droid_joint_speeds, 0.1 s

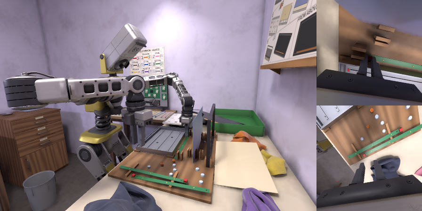R joints 129 81 -124 128 -82 90 157, 324 -322 163, 0 0 -100, 93 -36 0, 26. L joints 98 26 -120 93 97 -63 58, 454 114 27, -1 0 -100, -11 -99 0, 11. Torso joints 361. Base. Camera 550 -805 401, -28 94 -20, 96 28 -4

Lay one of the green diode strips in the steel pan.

[0.00, 0.00, 0.00, 0.00, 0.00, 0.00, 0.00, 0.76, 0.03, 0.01, 0.02, 0.02, 0.02, -0.03, 0.00, 1.00, 0.000, 0.000, 0.000, 0.00]
